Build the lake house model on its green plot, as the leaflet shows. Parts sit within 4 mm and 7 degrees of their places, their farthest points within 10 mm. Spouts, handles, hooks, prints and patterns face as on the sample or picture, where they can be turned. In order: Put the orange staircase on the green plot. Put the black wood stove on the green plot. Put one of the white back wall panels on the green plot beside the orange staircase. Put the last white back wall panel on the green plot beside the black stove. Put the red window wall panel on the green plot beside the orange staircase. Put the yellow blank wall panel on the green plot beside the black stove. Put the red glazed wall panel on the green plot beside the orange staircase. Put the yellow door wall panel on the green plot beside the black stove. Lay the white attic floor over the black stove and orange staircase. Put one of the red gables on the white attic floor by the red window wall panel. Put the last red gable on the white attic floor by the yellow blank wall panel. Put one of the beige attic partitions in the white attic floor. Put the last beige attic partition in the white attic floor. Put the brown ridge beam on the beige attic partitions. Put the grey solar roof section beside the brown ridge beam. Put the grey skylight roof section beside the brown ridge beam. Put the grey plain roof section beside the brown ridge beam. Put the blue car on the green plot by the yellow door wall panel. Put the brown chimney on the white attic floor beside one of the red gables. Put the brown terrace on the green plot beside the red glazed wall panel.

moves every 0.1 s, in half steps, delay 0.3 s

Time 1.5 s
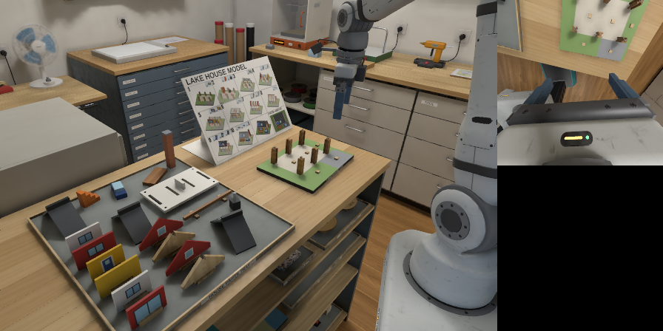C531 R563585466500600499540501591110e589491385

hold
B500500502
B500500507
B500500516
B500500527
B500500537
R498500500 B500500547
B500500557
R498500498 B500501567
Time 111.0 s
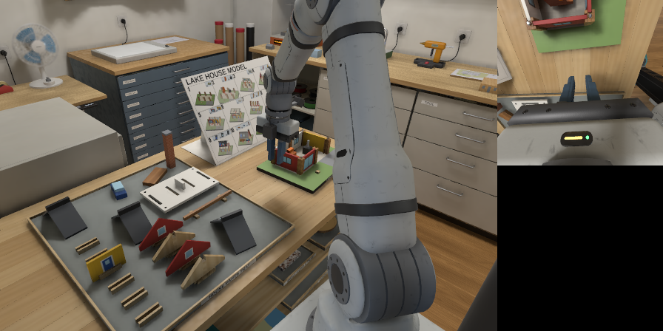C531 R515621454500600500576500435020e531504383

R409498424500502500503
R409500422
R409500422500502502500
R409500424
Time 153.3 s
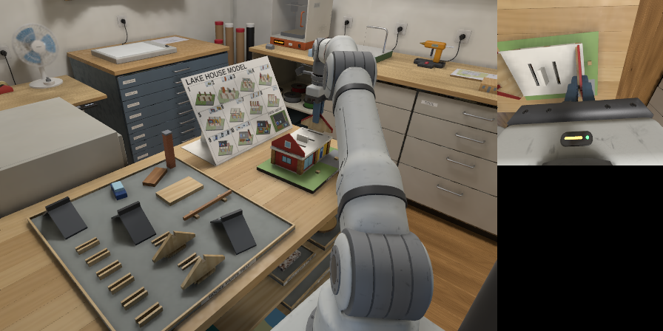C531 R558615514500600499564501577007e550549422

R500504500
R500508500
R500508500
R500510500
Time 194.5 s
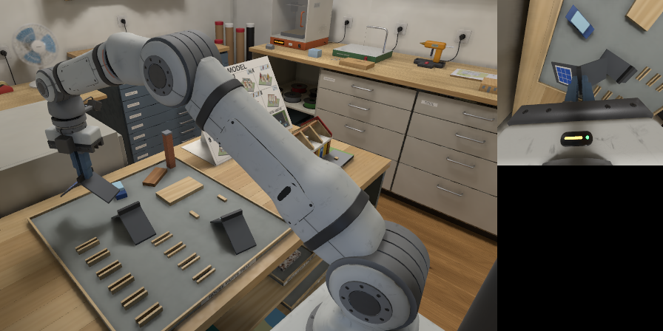C531 R403613428501600499599499488007e477529377

R575490533500460500500
R575492533500460500500
R575492533500460498500
R575490533500460498500
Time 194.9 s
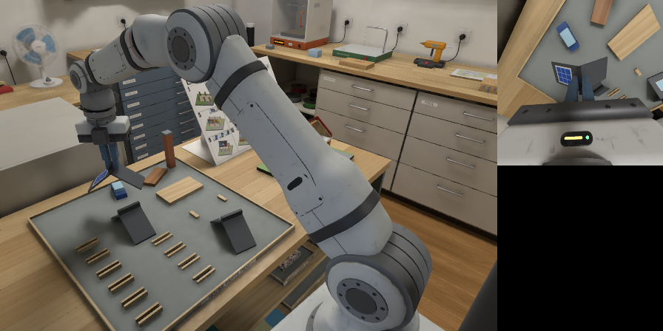C531 R416611434500600500599500512007e484523378

R575490533500460498500
R574490535502460500500
R575490533502460500500
R575490533500460500500
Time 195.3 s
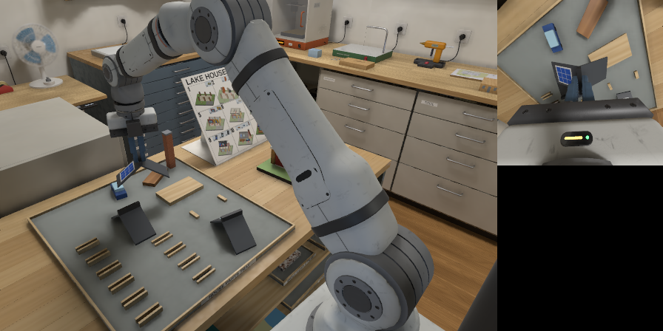C531 R433609442500600499590500543007e495516380

R577490534500460500500
R574490535500462498500
R575490533500462498500
R575490533500460498500
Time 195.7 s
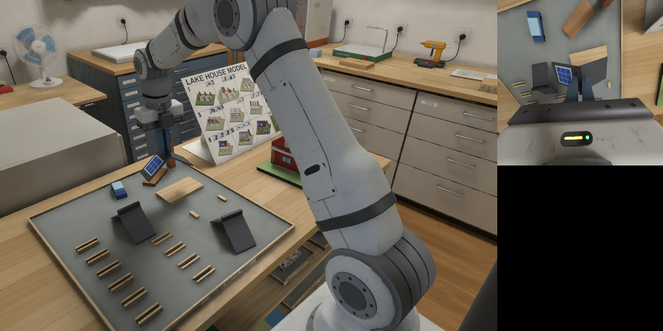C531 R449607448500600500575500567007e503512382

R577492534500460500500
R577492534500460500500
R575490533500460500500
R575490533500460500500
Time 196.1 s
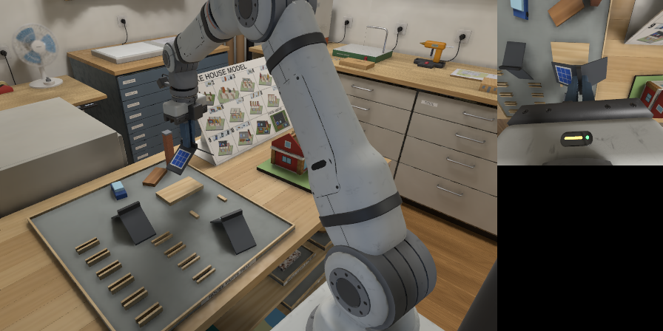C531 R462605454500600500556500583007e509510383

R575490533500460498500
R575490533502460498500
R575490533502460500500
R575492533500460500500
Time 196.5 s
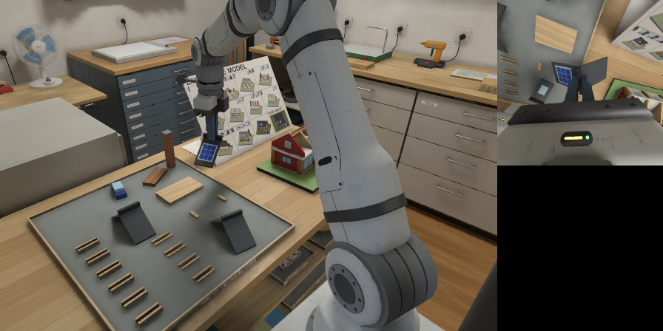C531 R479604462500600499528501596007e517509386

R575492533500460500500
R575492533500460498500
R575490533500460498500
R577490534500460498500
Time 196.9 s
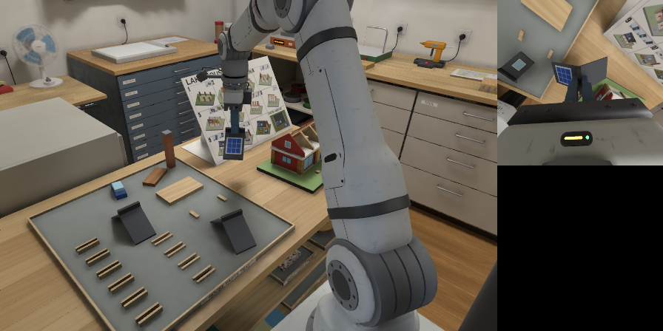C531 R494602469500600499500501600007e524509388

R575490533500460500500
R575490531500460500500
R575490533500460500500
R575492533500460498500
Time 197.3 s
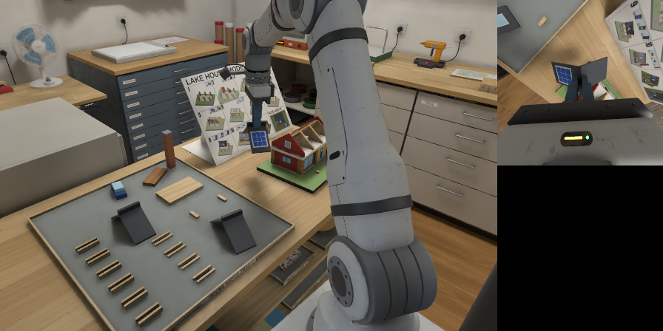C531 R509600476500600499472501596007e530510391

R573496533500460498500
R567502529502462500500
R557514525500462500500
R543522520500466500500
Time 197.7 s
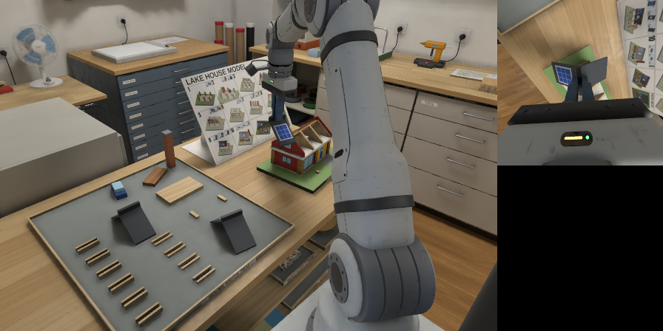C531 R525598482500600499446501584007e536512395

R526528511500474500500
R510526504500482500500
R502514500
hold
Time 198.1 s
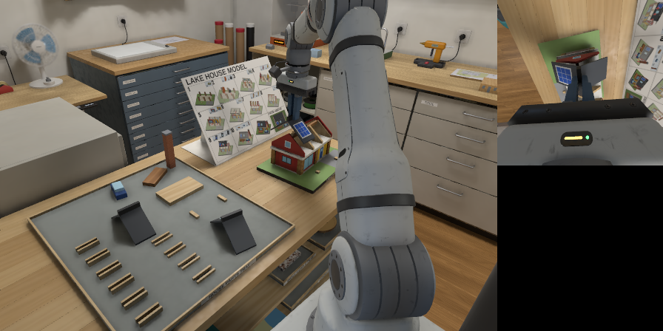C531 R535602487500600499427501568007e540516399

hold
hold
hold
hold
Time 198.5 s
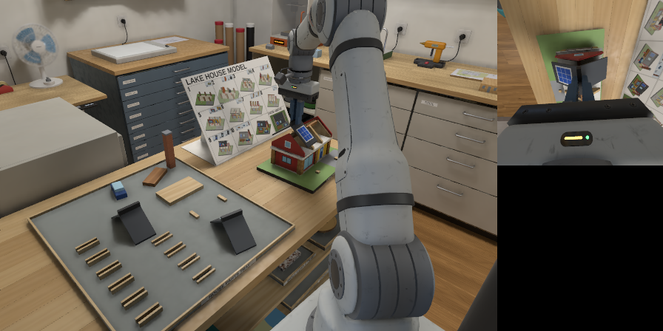C531 R536604488500600499423501564007e540516400

R500502500
R500506500
R500510498
R500510498502500500500
R500510500
R500510500
R500512500
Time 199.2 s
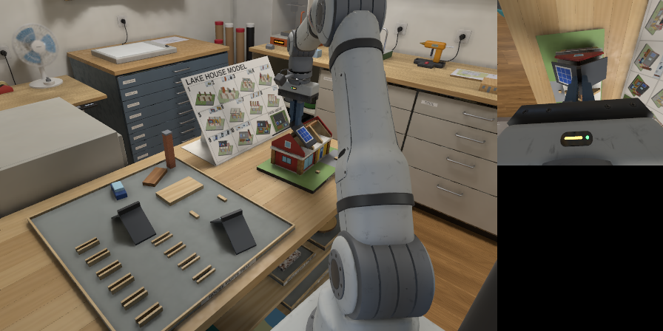C531 R536606487500600499423501564007e540516400

R500512500
R500510500
R500510498
R500510498
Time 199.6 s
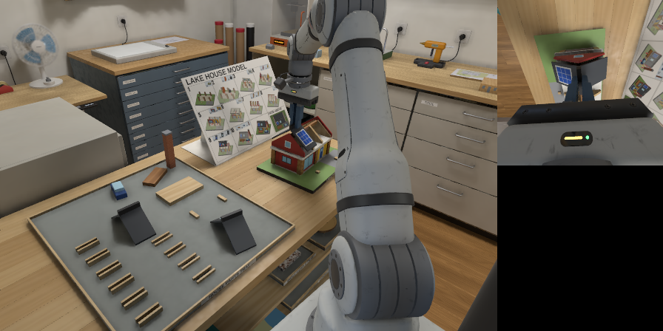C531 R536608487500600500423500564007e540517401

R500508498
R500506498
R498504496
R498504496
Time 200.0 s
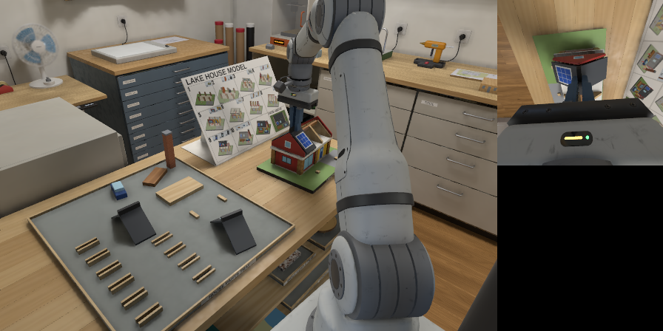C531 R536610487500600500423500564007e539517401

R498506498
hold
hold
hold
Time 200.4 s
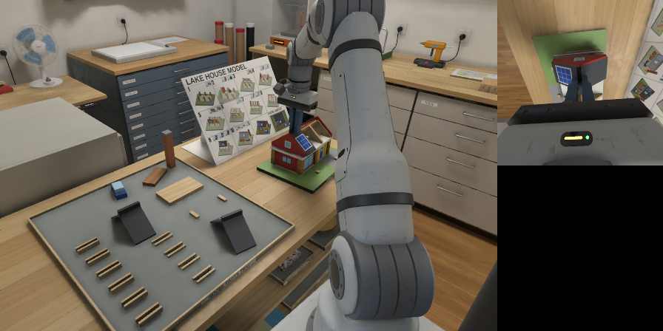C531 R535611487500600500423500564007e539517401

R500502500
R500500500500500500511
hold
hold
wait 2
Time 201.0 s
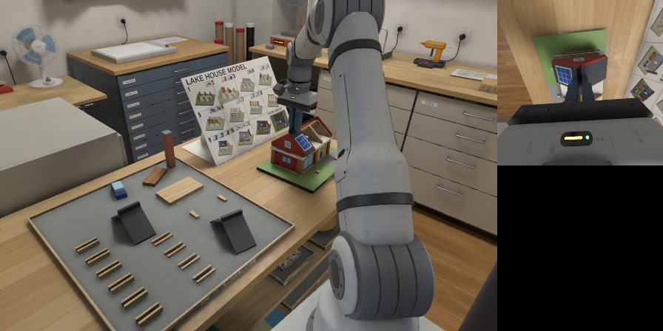C531 R535611487500600500423500564011e539517401

hold
R500478498
R496460492
R478456461500504500500
R459472426500508500503
R446492405500510500500
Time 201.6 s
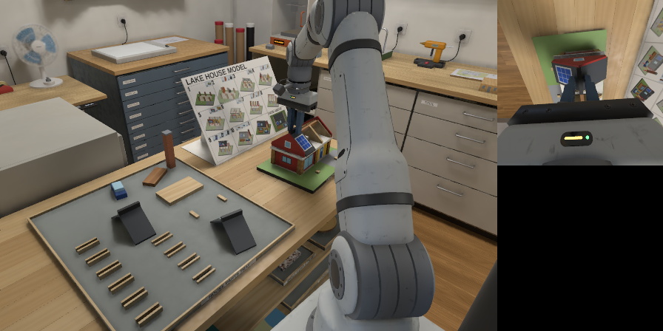C531 R535609487500600500423500564018e539516399

R445510399500510500505
R442520401498512500500
R442520401498512500500
R444518401498512500500
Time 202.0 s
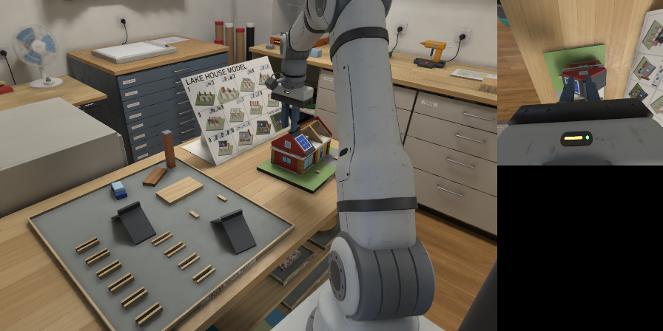C531 R527605472500600500427500568023e536506386

R445520399500510500503
R445520399500510500500
R443520399500510502500
R444520401498512502500
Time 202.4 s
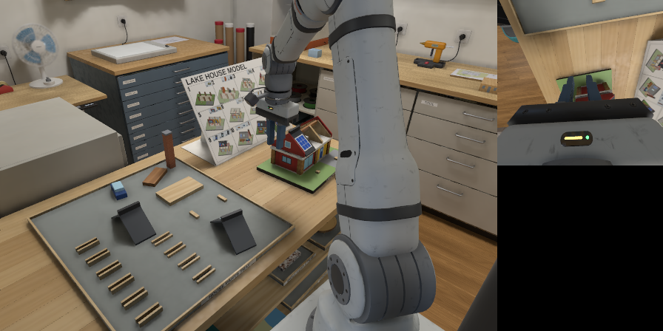C531 R516609452501600500432501574026e532499374

R444520401498512500503
R442520401498512500500
R444522401500510500500
R450530410500510502500
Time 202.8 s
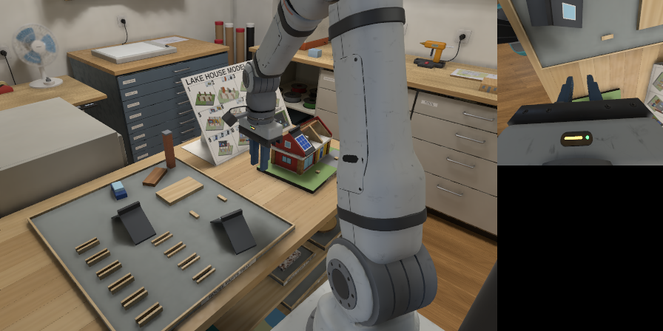C531 R504613431500600500438500579029e529495363

R456538422498508502500
R470538449
R485534475498502500500
R494520492
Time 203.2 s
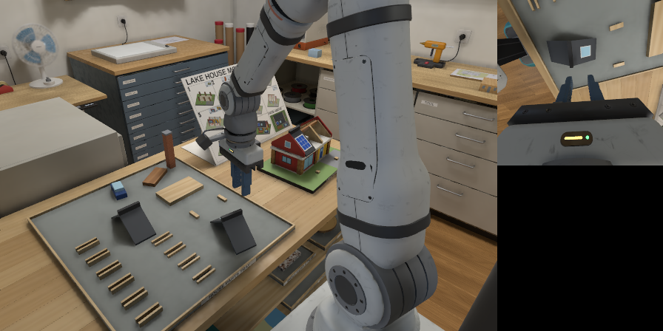C531 R493619412501600500444500583029e526493357

R498508498
hold
hold
R500512502
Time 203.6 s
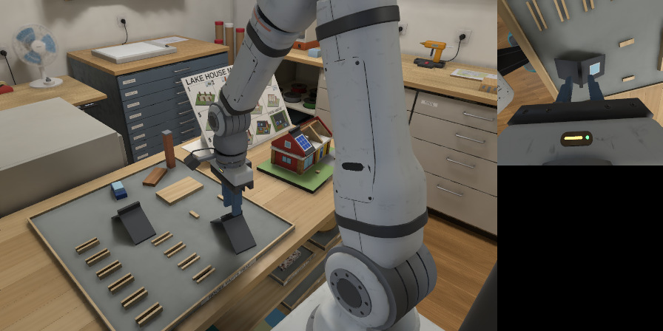C531 R490624407501600499446501584029e524494358

R500524502
R500528500
R500522500
R500512500
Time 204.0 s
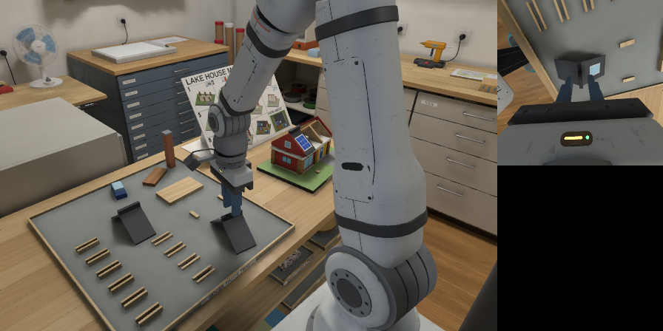C531 R490626407501600499446501584029e523495360

hold
hold
R502500500500500500471
hold
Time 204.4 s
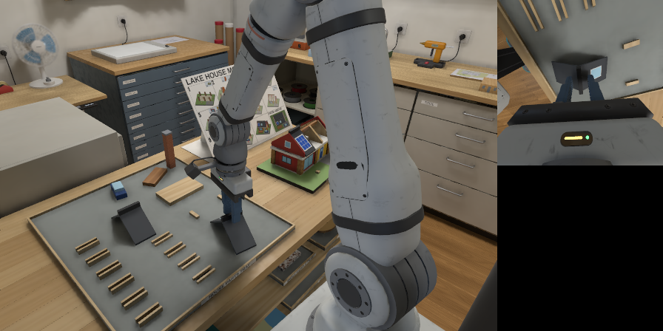C531 R490630407501600499446501584029e521496362

hold
hold
hold
hold
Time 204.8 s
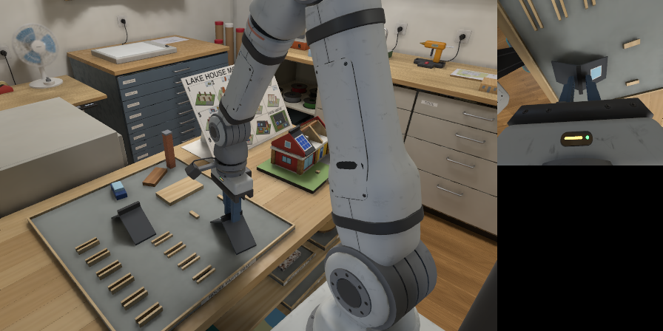C531 R490630407501600499446501584012e521496362

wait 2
R500482500500504500500
R500462500500508500500
R506448506502522500500
R511448513500534500500
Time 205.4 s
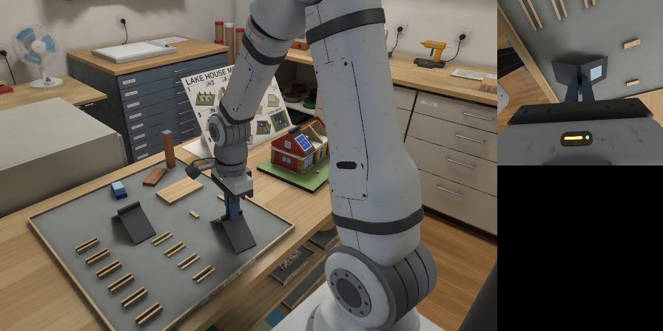C531 R490630407501600499446501584007e521496362

R517450521500540500500
R521454527500540500500
R527458533500540500500
R530462537500540500500
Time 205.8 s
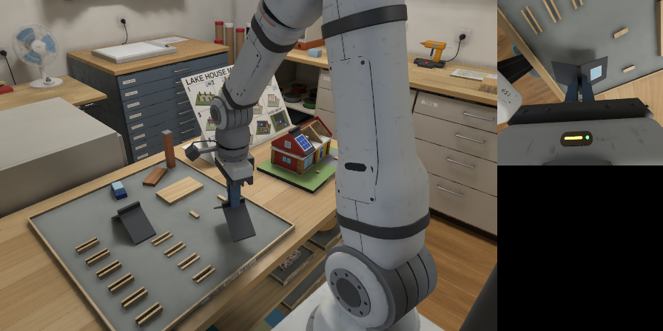C531 R492618410501600499465501593007e527493356

R534464542500542500500
R536466544500542500500
R538468546500542500500
R538470548500540498500
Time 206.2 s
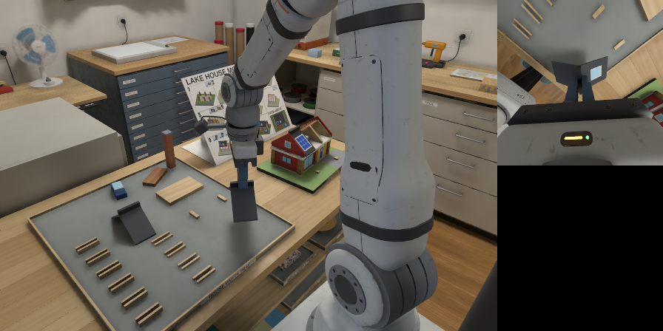C531 R498610417500600499493501600007e531492354

R540472550500540498500
R540472550500540500500
R540474552500542500500
R540474552500542500500
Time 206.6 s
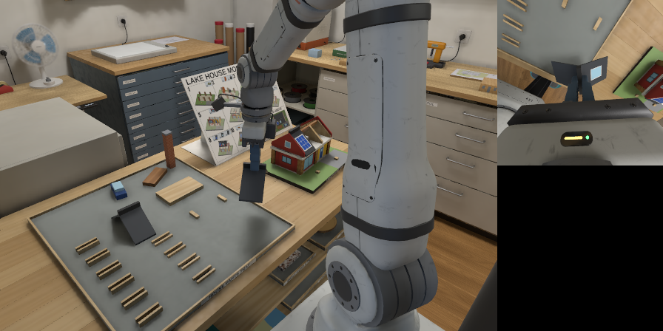C531 R506604426501600499522501598007e533492356

R540478552500540500500
R538480554500540500500
R536480554500540498500
R536482554500540498500
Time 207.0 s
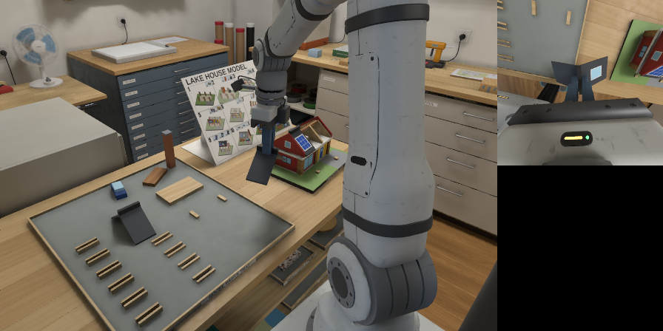C531 R514599437500600499549501587007e535493360

R536484554502540500500
R533486556502542500500
R531486557500542500500
R531488557500540500500
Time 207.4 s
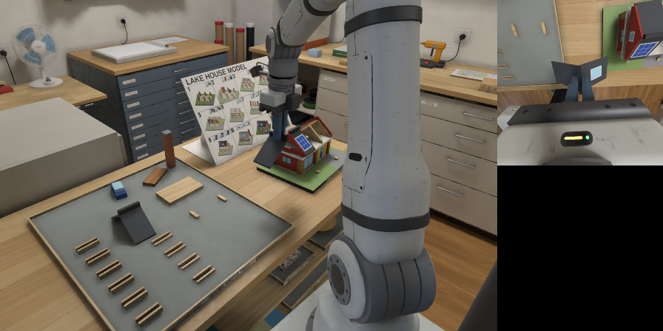C531 R521595448500600499572501570007e536495367

R529490557500540500500
R529492555500540500500
R527494557500542500500
R529496559502542500500
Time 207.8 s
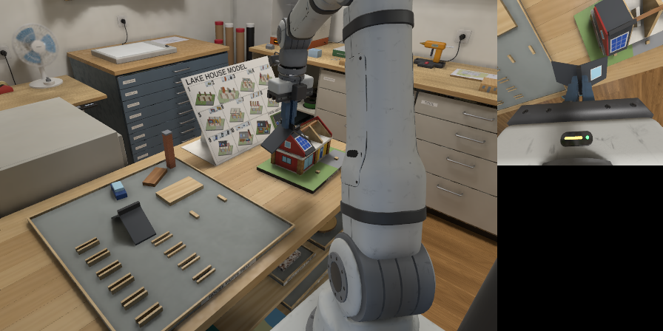C531 R527593458500600499587501549007e537498373

R527498559502540498500
R527498559500540498500
R525500559500540500500
R523502557500540500500
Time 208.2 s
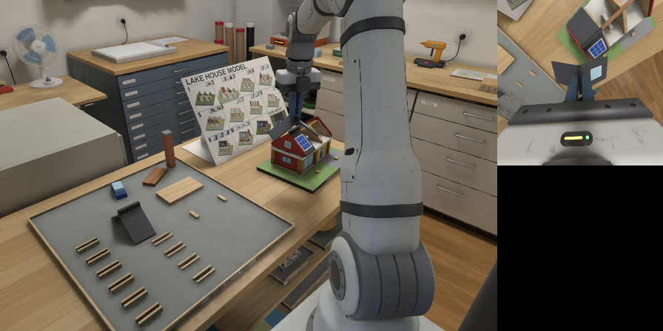C531 R533592472500600499598500518007e539504384

R524506555500540500500
R522508553500542500500
R522512551502542500500
R520514547502540500500
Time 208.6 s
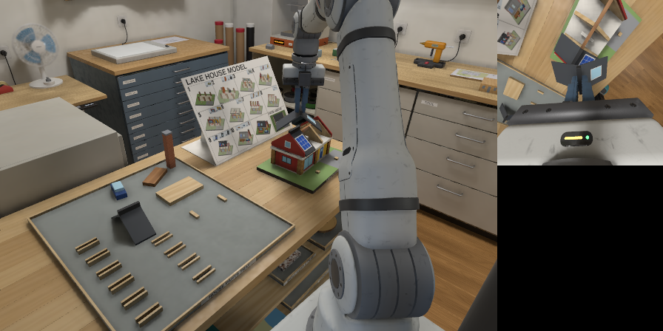C531 R538592482500600499600500493007e540509392

R518520541502540500500
R516526537500540500500
R513534529500540500500
R509536522500536500500
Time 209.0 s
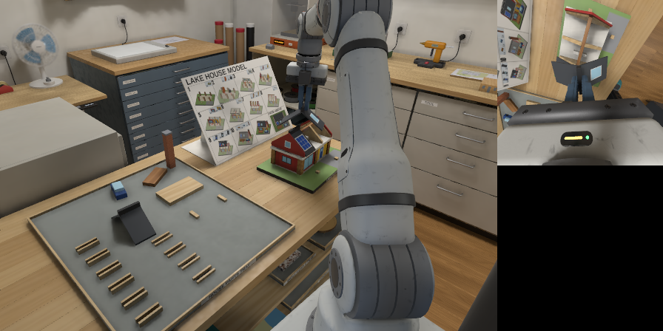C531 R542595492500600499594500465007e542517401

R503532512500528500500
R502524504500518500500
R500514500
R500504498502502500500
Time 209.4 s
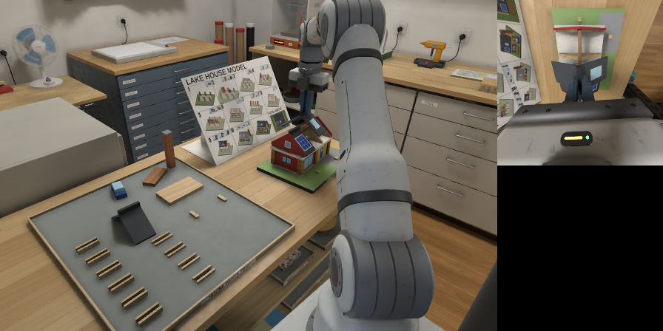C531 R544602498500600499580499440007e543524408

hold
R500498500500500500500
hold
hold
